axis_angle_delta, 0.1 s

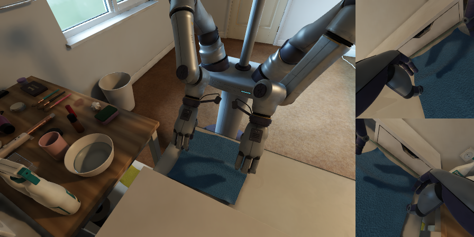R 576 -14 796, 2 0 -100, 99 11 2, 42, tips 17 22 137, 25 81 138, 5 81 138, -14 81 134. L 551 189 797, 3 1 -100, -99 -17 -3, 42, tips 17 -23 137, 25 -80 138, 6 -81 138, -14 -81 133. Camera 924 191 1358, -56 -40 -73, -54 84 -5

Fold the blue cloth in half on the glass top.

right position: 0.9 0.1 -2.8; rotation: -0.41 -0.13 0.90 0.3; thumb: 0.0 0.0 0.0; index: 0.0 0.0 0.0; ring: 0.0 0.0 0.0
left position: 0.6 0.0 -2.7; rotation: -0.06 -0.37 0.93 0.4; gripper: 4.2; thumb: -0.1 0.0 0.0; index: 0.0 0.0 0.0; ring: 0.0 0.0 0.0
